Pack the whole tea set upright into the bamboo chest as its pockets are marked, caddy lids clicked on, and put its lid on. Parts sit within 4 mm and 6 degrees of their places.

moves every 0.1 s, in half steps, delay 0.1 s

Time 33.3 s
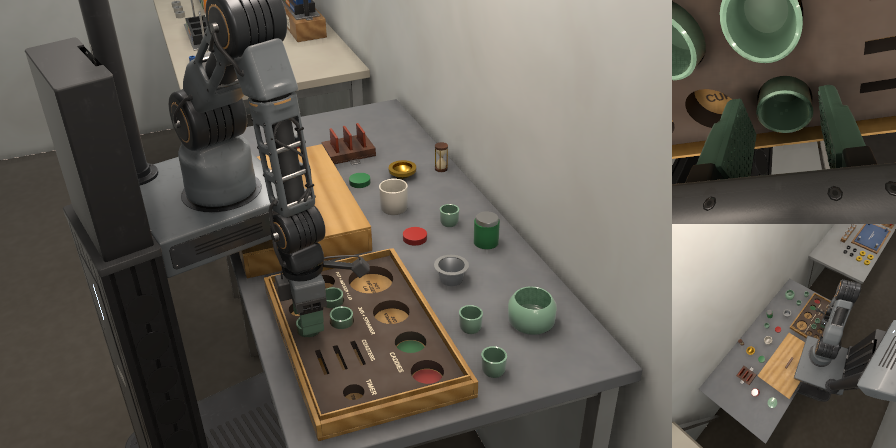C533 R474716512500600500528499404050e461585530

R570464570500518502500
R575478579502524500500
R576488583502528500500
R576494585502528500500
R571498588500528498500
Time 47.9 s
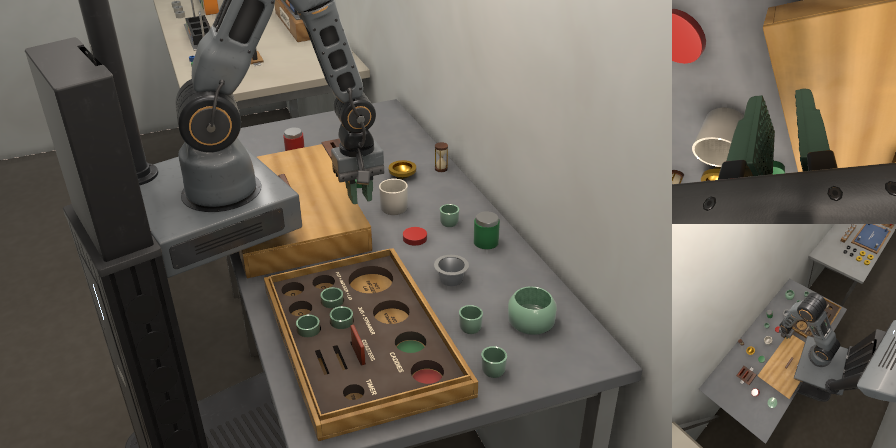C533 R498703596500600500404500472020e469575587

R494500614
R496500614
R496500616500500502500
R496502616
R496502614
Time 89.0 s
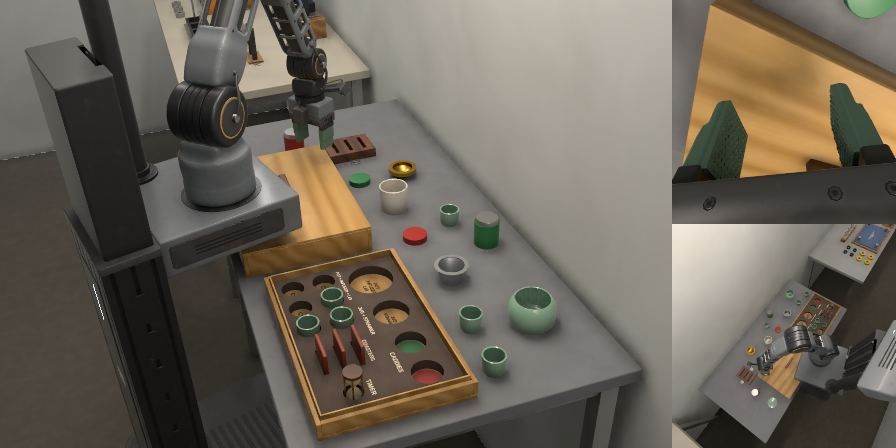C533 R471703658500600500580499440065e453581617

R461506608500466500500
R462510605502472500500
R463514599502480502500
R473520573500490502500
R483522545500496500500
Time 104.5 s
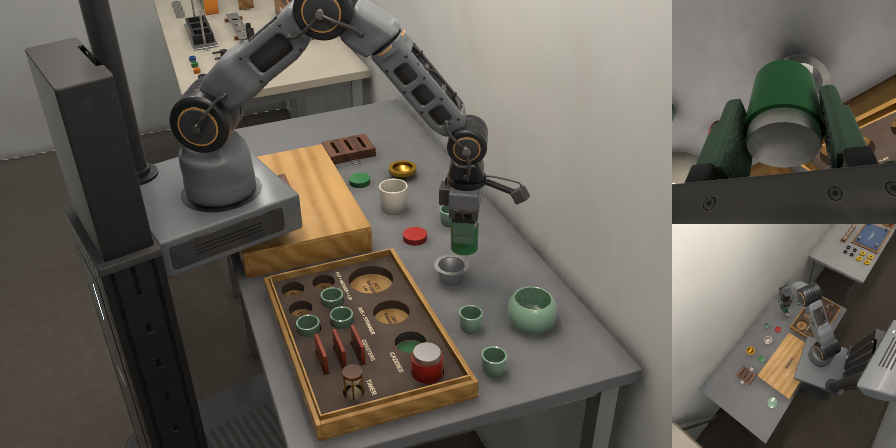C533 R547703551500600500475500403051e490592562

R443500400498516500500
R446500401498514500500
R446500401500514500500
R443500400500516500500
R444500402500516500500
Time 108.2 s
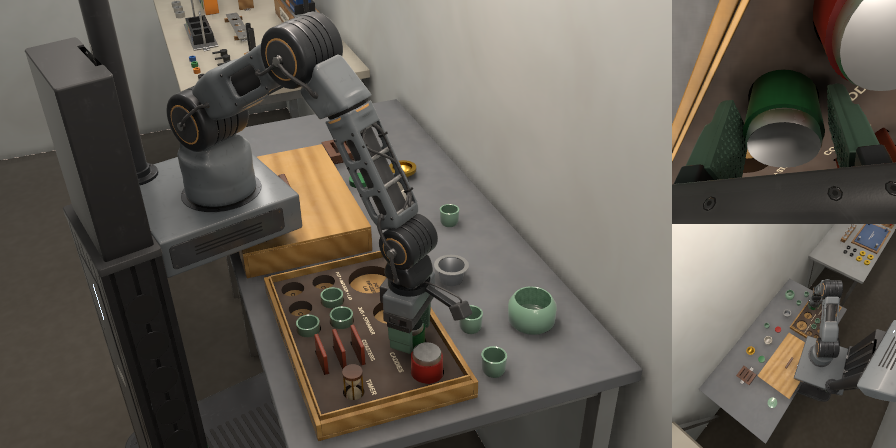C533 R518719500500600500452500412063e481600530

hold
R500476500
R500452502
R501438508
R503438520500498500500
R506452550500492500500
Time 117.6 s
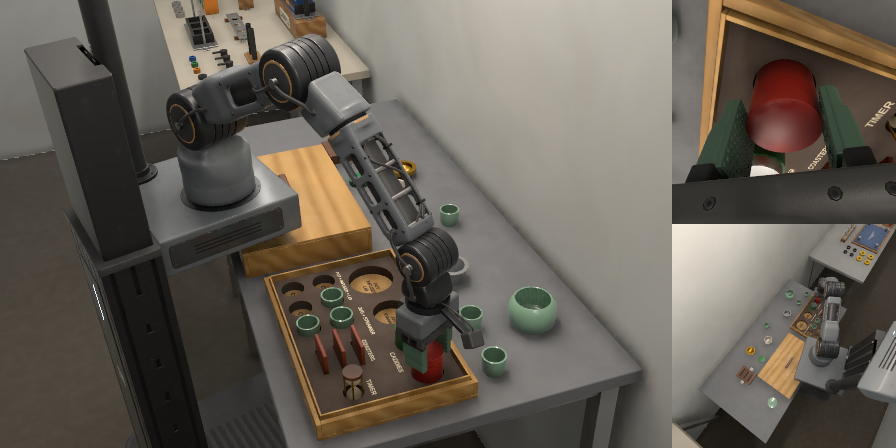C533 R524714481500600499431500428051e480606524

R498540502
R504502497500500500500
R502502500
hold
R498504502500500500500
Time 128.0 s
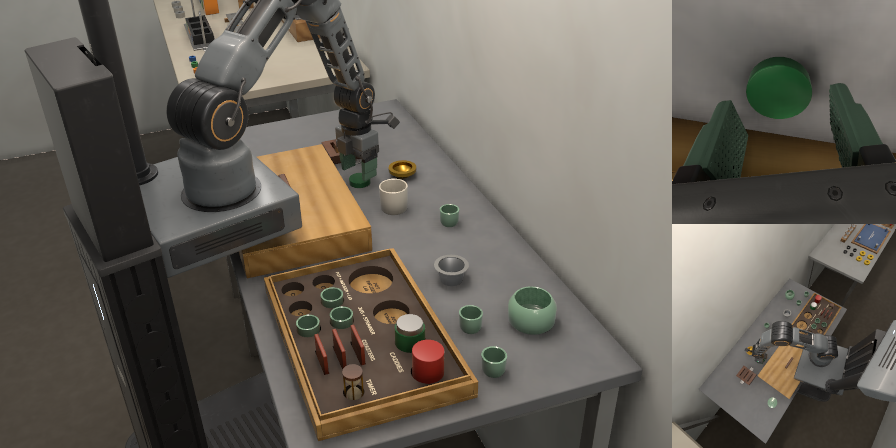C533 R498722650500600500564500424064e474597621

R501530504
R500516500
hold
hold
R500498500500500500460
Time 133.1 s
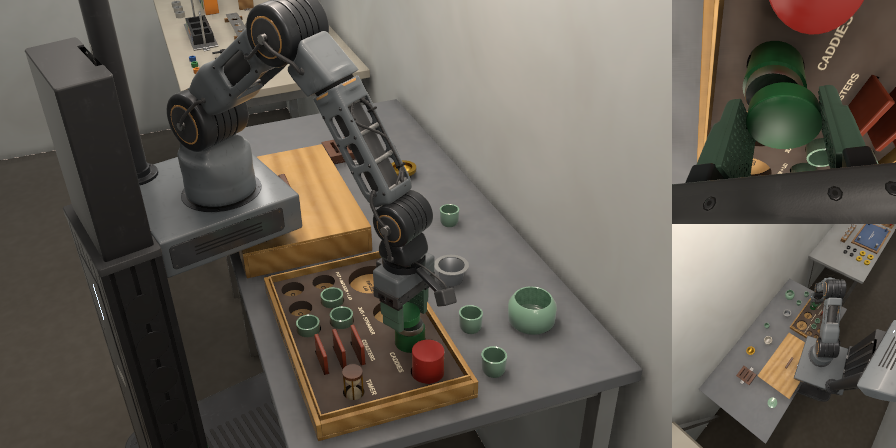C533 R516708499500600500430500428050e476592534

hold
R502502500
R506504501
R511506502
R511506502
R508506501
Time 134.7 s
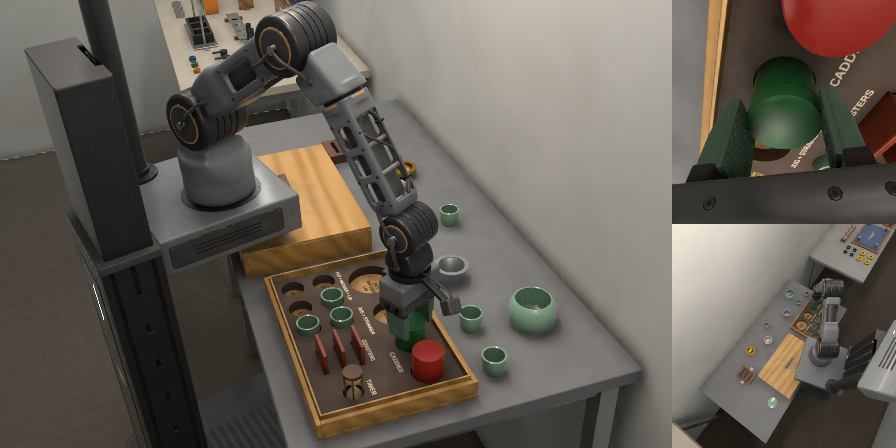C533 R519713500500600500431500428050e479596532

R500522500
R500528500
R500530500
R500534502
R500538502
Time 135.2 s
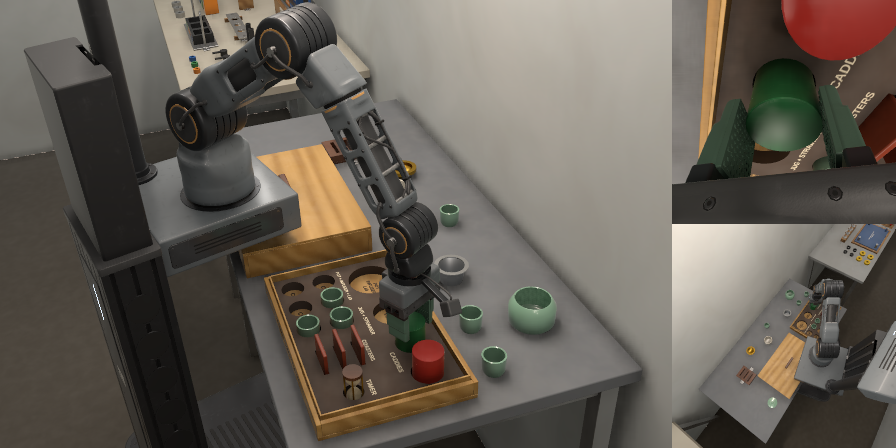C533 R519714500500600499431500428050e479597532

R502502500
hold
hold
hold
hold
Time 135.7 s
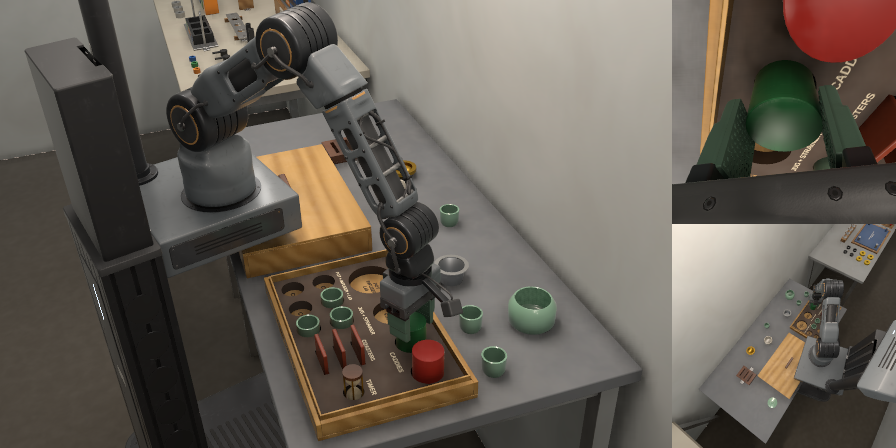C533 R519714499500600499431500428050e479597532

hold
R500500500500500500500
hold
hold
hold
R500500500500500500514
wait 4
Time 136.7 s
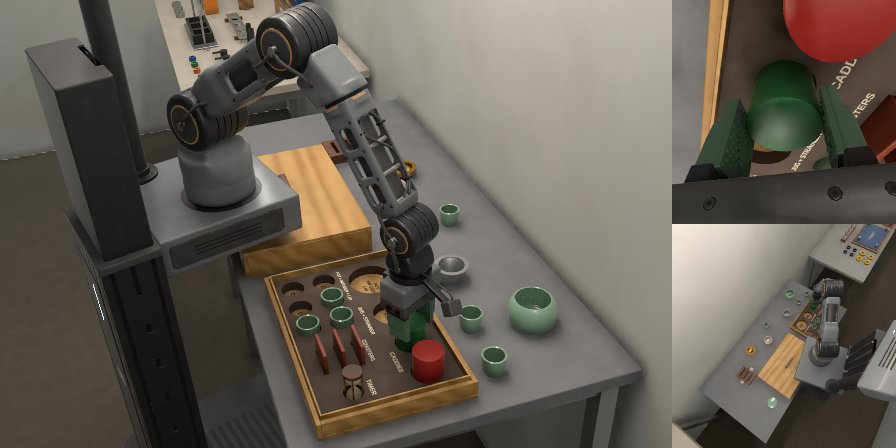C533 R519713499500600499431500428056e479596532

hold
hold
hold
R498476502502500500513
R497454507
R497448529500496500500
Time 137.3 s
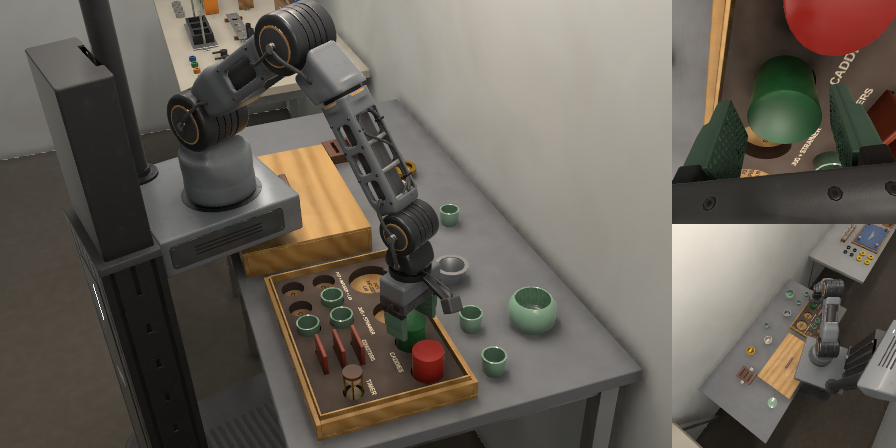C533 R519709500500600500430500428067e477593534

R499460557500492502500
R501474585500482502500
R501488605500472500500
R500496613500466500500
R498498614500464500500
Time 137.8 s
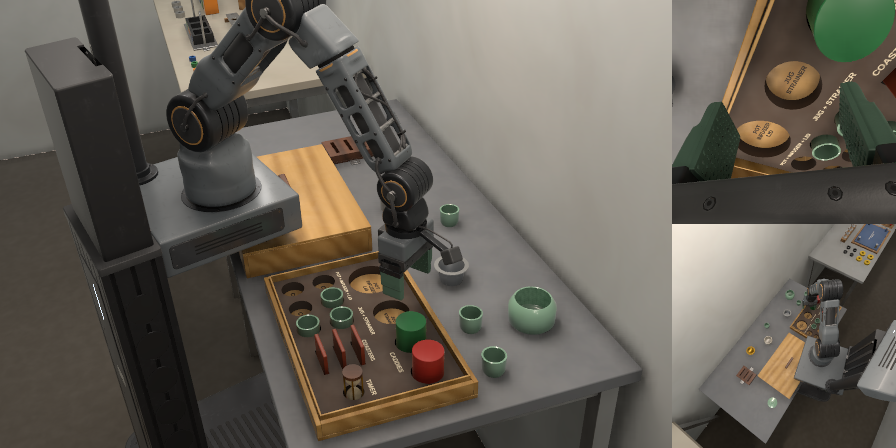C533 R518702523500600500446500416077e476584547

R498500614500464500500
R500500613502464500500
R500500613502464500500
R500502613502464500500
R500500613500464500500
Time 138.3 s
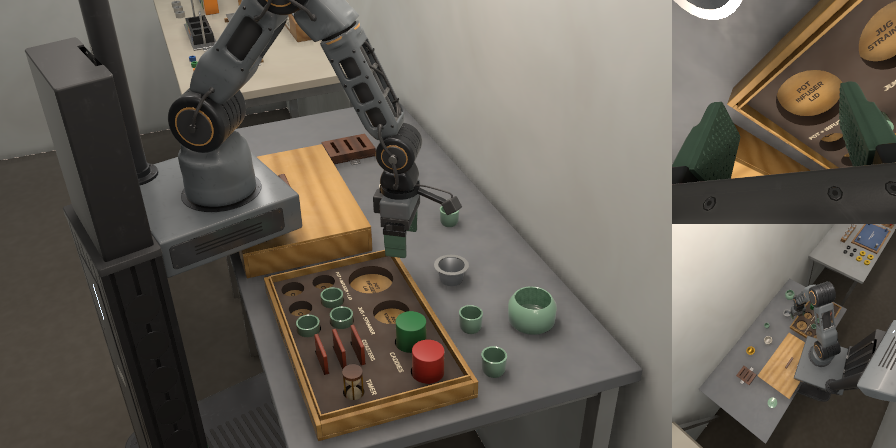C533 R518702550500600500473500404077e476580559

R500500613500464500500
R500500613502464500500
R500500613502464502500
R500502615502464502500
R500502615502464500500
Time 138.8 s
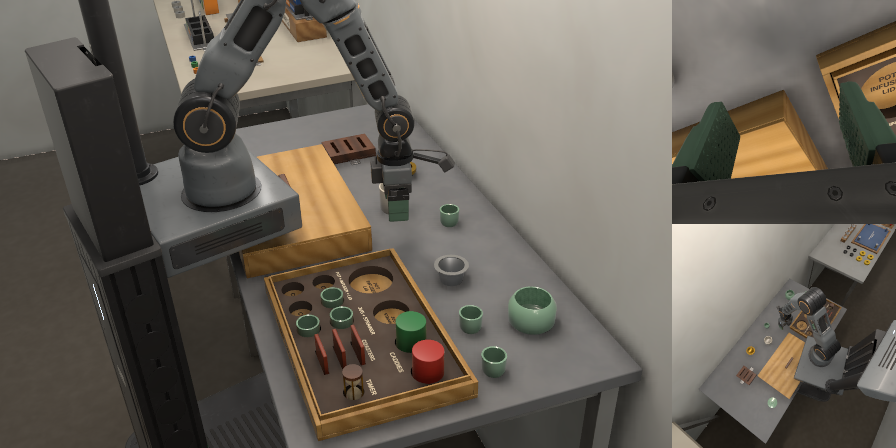C533 R517702580500600499506499400077e476578575

R500504613502464500500
R500506613500466500500
R502514611500468500500
R502520601502472500500
R502526575502482500500
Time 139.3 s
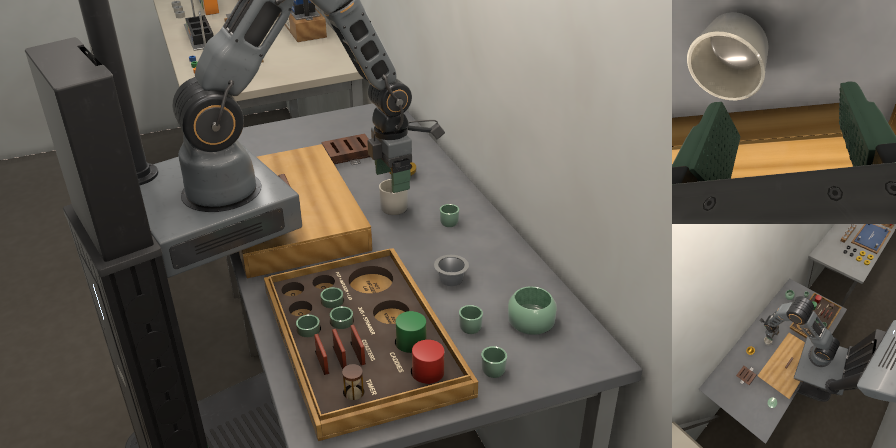C533 R516705610500600499537499407077e477581591

R501528546502492500500
R501520520
hold
R500500500
hold
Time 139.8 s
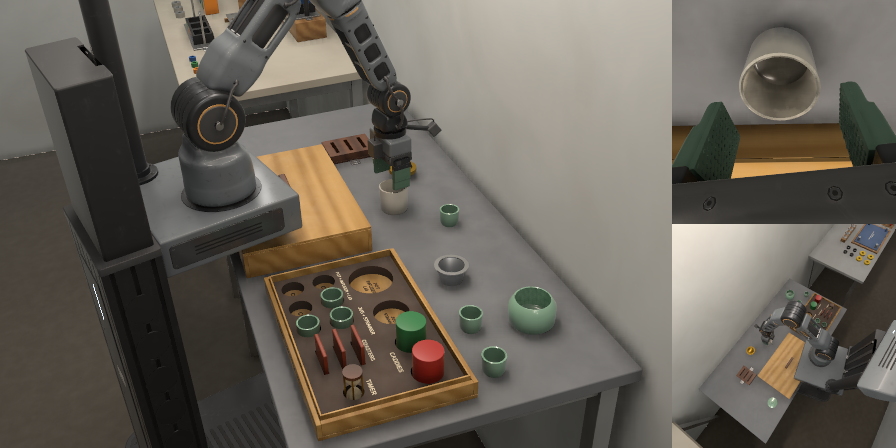C533 R516709619500600500542500409077e479586598

R500504502
R505516503
R507530507
R507540505
R502542502
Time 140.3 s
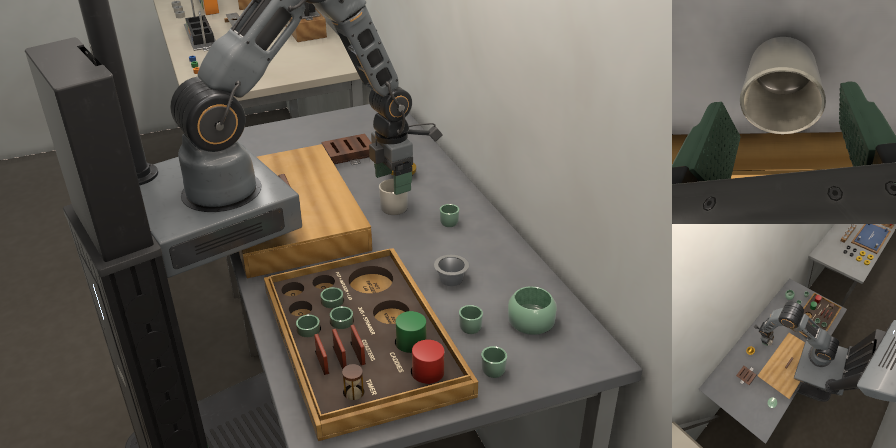C533 R517713620500600500542500409077e481588600

R500534500
R500524500
R500512500500500500500
hold
R500500500
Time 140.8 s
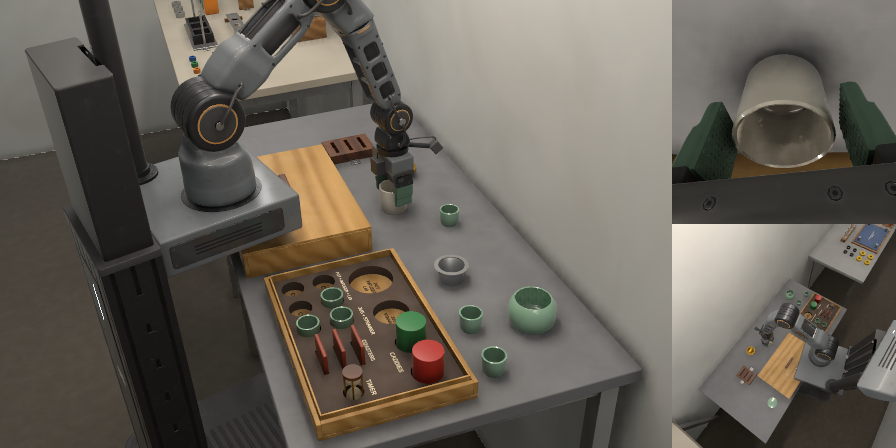C533 R517720620500600500542500409077e486594602

R500500500500500500481
hold
hold
hold
hold
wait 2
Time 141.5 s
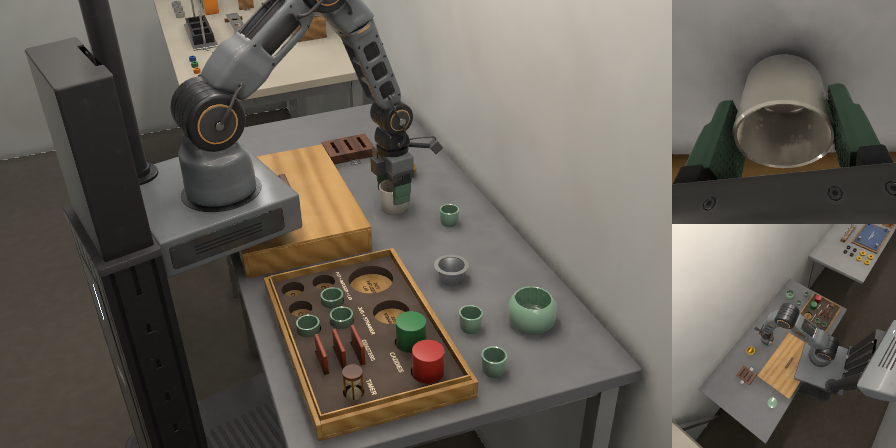C533 R517720620500600500542500409062e486594602

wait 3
R500476498
R499450492500502500500
R497428470500510500500
R497424446500518500500
R496434424500526500500
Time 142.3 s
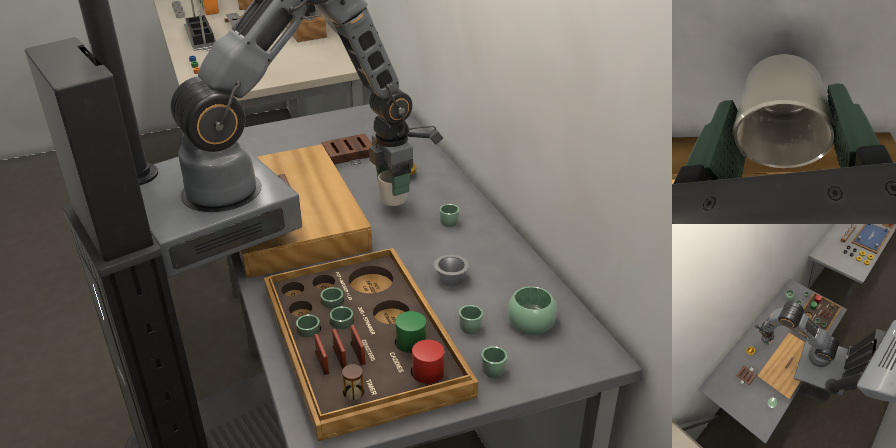C533 R517709616500600500538500407062e479584595

R493452408500528500500
R494470398498530500500
R493482392498530502500
R493492392498528502500
R492496390500528500500
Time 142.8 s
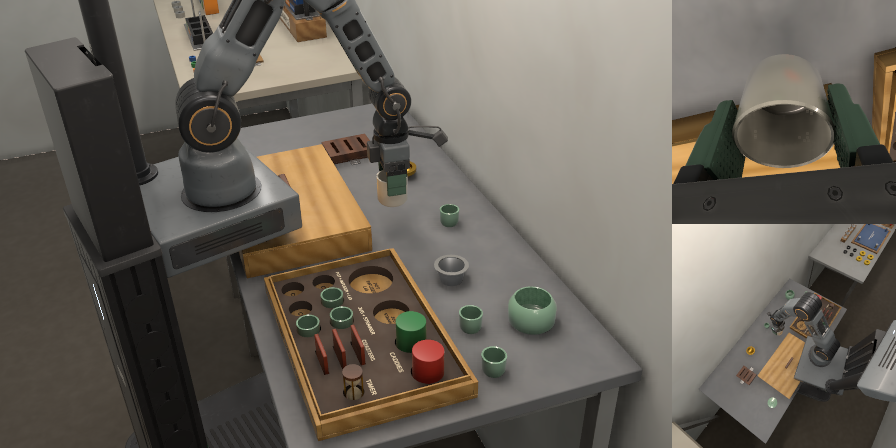C533 R515699590500600500512500401062e473577579

R492500390500530498500
R492500390498530500500
R494500389498530500500
R494500389498528500500
R492502390498528500500
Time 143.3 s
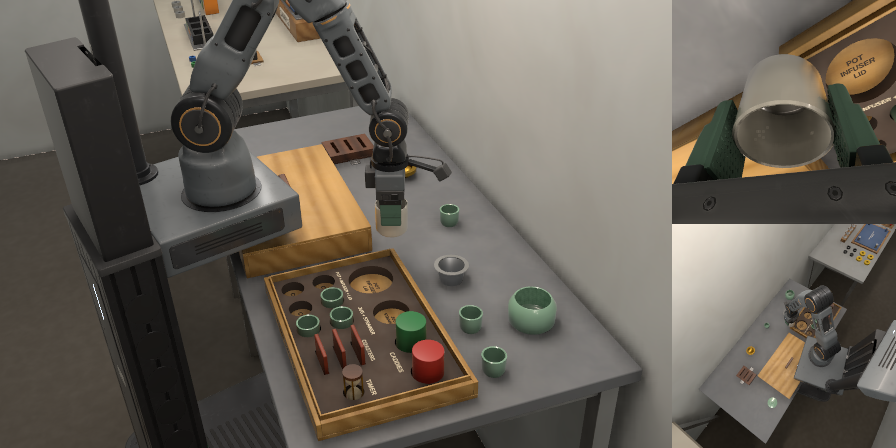C533 R514699563500600501488501401062e472576568

R493506392498528500500
R493510392500530500500
R495516391500530500500
R494528398498526500500
R494540410498522500500
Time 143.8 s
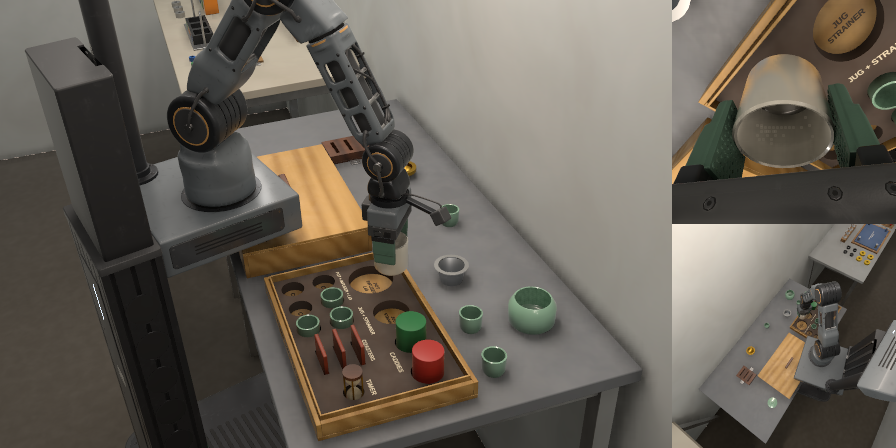C533 R512701535500600501462501408062e472579553

R496544440498514500500
R499540470
R500526490
hold
hold
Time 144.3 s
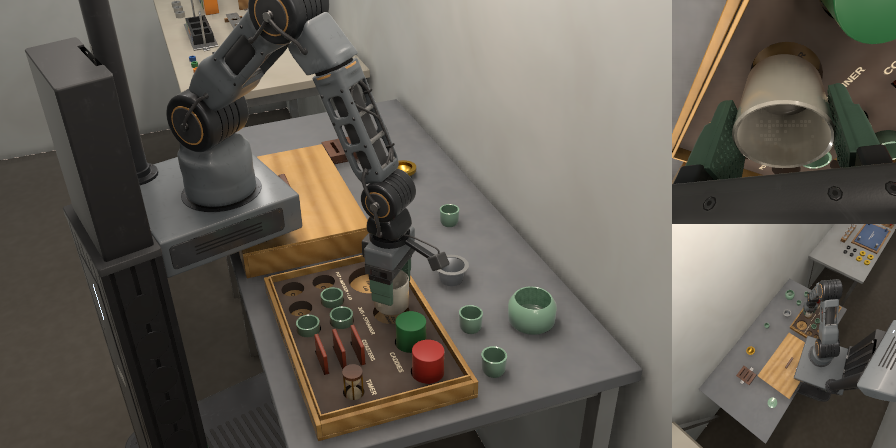C533 R511710521500600500452500412062e477587543

R500498500
R500502500
R500512500
R498522500
R498528500
R500528498
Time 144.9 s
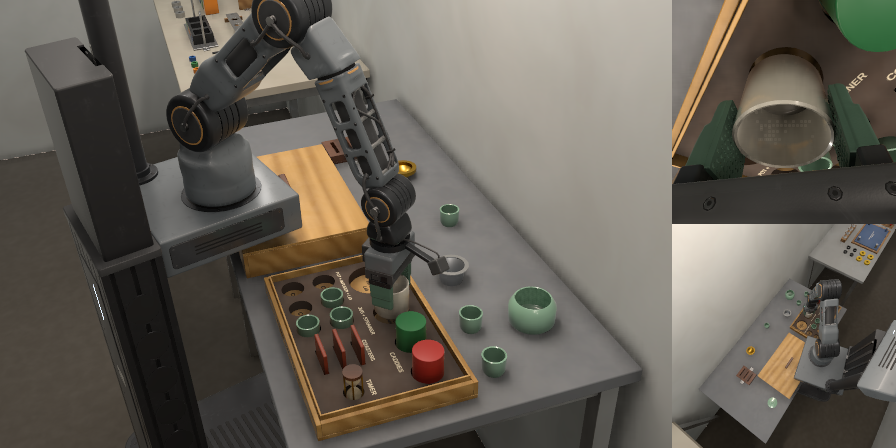C533 R511714521500600500452500412062e479589541

R500524500
R500516500
hold
hold
R500500500500502500500
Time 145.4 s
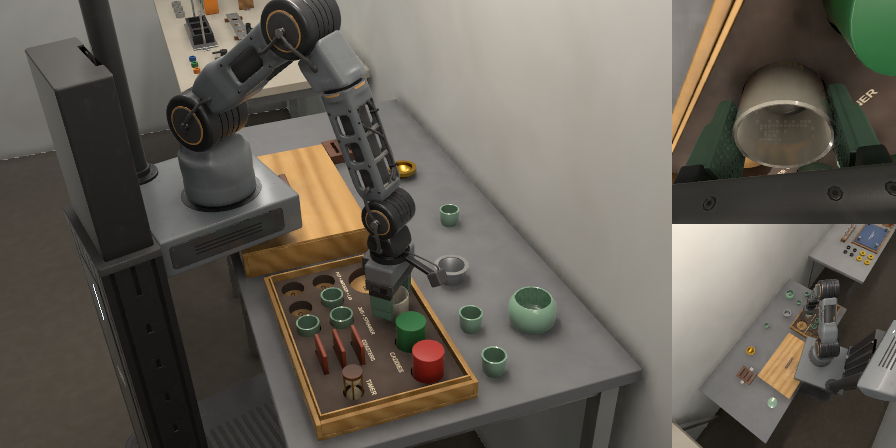C533 R511718521500600500452500412062e481592540

hold
hold
R500500500500500500513
hold
hold
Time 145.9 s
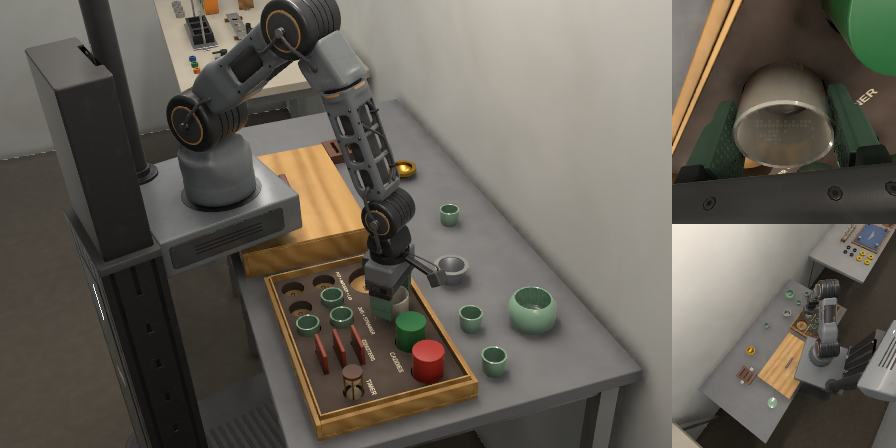C533 R511718521500600500452500413063e481592540

hold
hold
hold
R500474500
R501448504
R501438516
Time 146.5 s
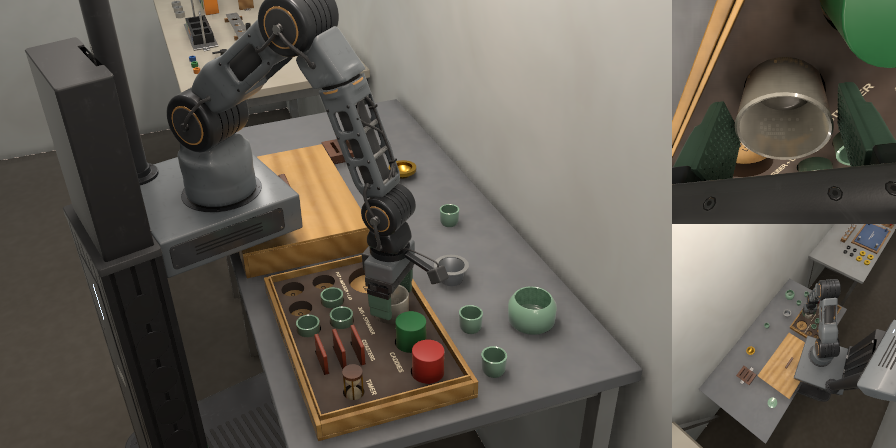C533 R511715521500600500452500413075e480591540

R504446536500496500500
R508464565500488500500
R511480595500482500506
R511492610500476500500
R512496614500470500500
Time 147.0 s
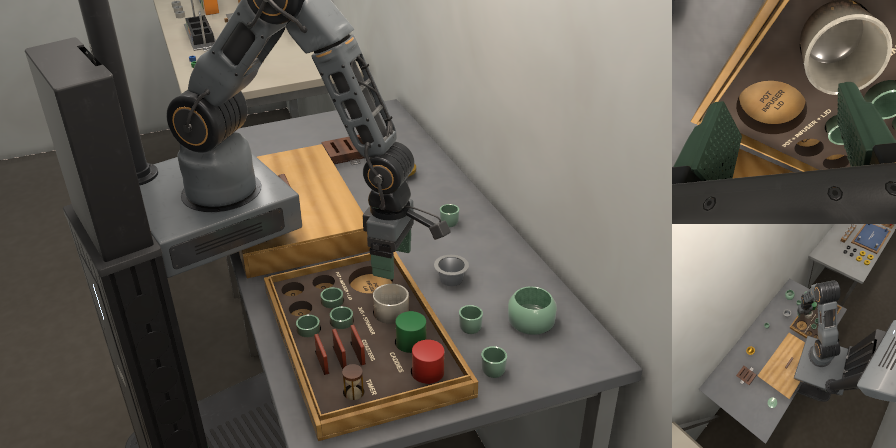C533 R513704537500600499460499408075e475581552

R512500614502468500500
R512500614502470500500
R512502614502470500500
R512500614500470500500
R512500614500468502500
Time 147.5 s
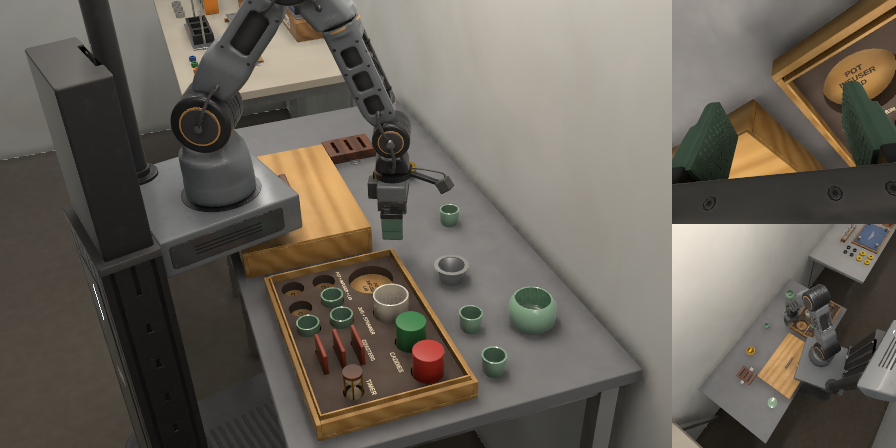C533 R516704567500600500488500401081e477579568

R512500614502468500500
R514502613502470500500
R512502614502470500500
R512502614502470500500
R514500613502470500500
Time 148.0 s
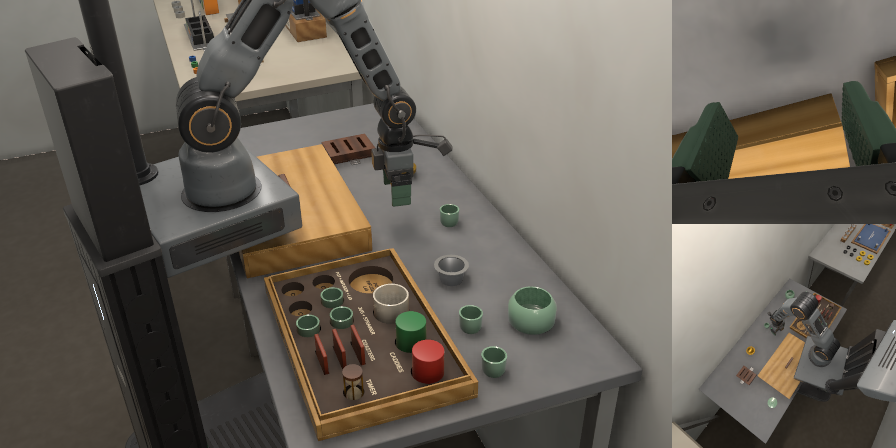C533 R518704598500600499516499401081e478581584

R514500613500470500500
R514502613500468500500
R512504614502468502500
R512506614502470502500
R512512612502470500500
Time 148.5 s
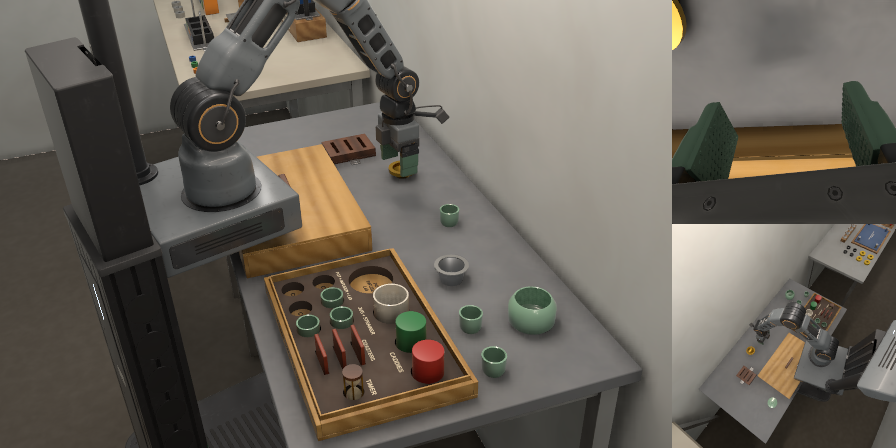C533 R521704628500600500543500410081e478586600

R513522609502470500500
R512536601502472500500
R510550586500478500500
R507552556500486500500
R504546526
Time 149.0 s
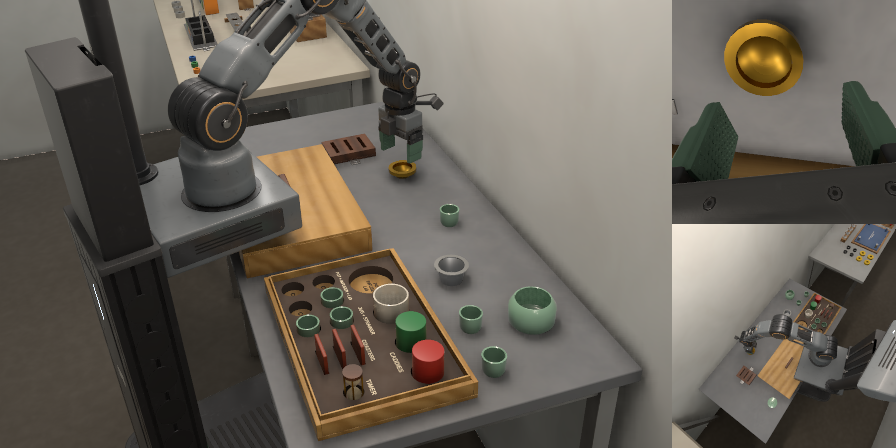C533 R523714655500600499564499423081e482602617

R503528508
hold
hold
hold
R503520506
R504540514
